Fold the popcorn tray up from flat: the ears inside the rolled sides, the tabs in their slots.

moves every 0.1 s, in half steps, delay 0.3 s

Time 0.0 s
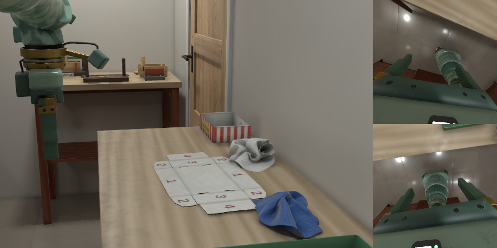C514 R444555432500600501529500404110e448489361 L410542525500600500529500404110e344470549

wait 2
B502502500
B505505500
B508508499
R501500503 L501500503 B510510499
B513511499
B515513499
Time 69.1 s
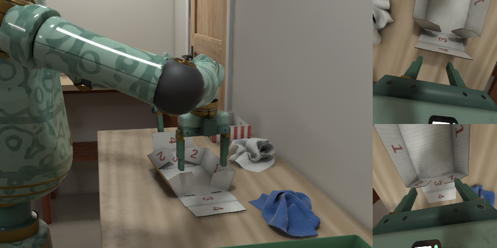C514 R510591509500600500595500531094e495531438 L490596578511593464405500470059e417555624

hold
hold
L499498497
L498498496
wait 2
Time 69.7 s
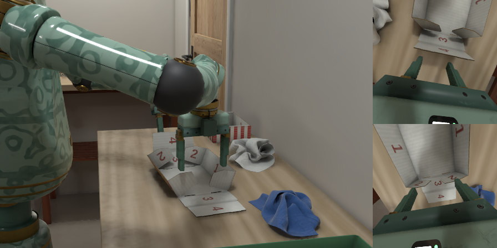C514 R510591509500600500595500531094e495531438 L490596578512593465405500469059e417556623

hold
R500514500
R502528501
R503526499500502500500
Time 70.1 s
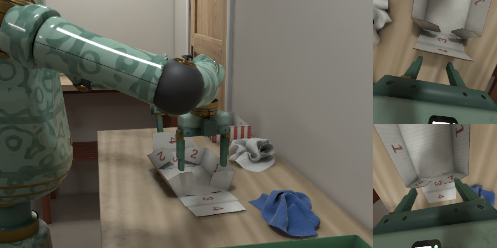C514 R510591509500600500595500531094e495531438 L490596578512593465405500469059e417556623

R501520498500502500486 L502500497
R501524498 L508504477502500501500e517512482
R503526499499500497480 L516504456507500504500
R501530498 L517494450519500506500
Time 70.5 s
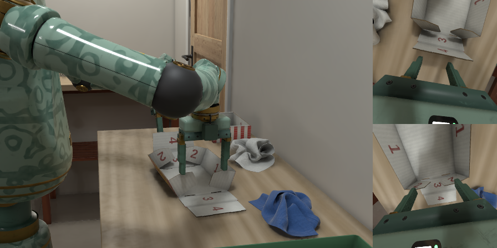C514 R510594509499600500595501531093e495533439 L490596578512593465405500469059e417556623

R501526498501500498486 L515480458531500511500
R499528497 L514478462533500512500
L514478462531500511500
L514484462527500509500
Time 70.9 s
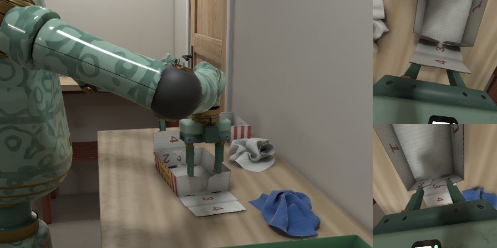C514 R511596509500600500595500531045e494534439 L492596569508596474405500470059e424557619

L514488462524498507500
L513496466514492503500
L511502472503486502500
L510508478500480500500
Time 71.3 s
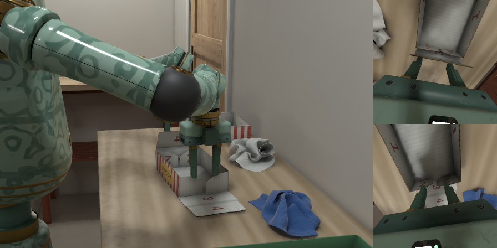C514 R511596509500600501595499531042e494535439 L495592561501600496405500469059e439550612

L508512482500476500500
L507514488498476499500
L506516494498480499500e494514490
L503512499
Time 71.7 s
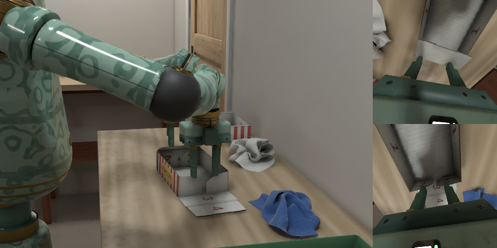C514 R511596509501600501595499531042e494535439 L497592556500600500409500458059e446548606

L501508498500496500500
hold
hold
hold
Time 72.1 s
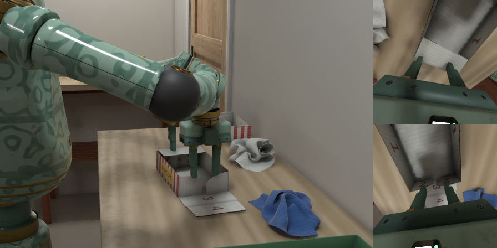C514 R511596509501600501595499531042e494535439 L498594554500600500414500448059e446549604

L504510498507488488500
L505514496516476472503
L504518498521480459500
L503520499526492455506
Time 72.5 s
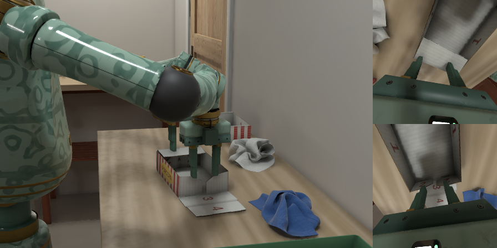C514 R511596509501600501595499531042e494535439 L498594554501600501415502447059e446549604

L501518503530506459500
R499518497497500501508 L500516504532518468500
R499516497 L498514508529522477500
R498518496 L498512508524522486500
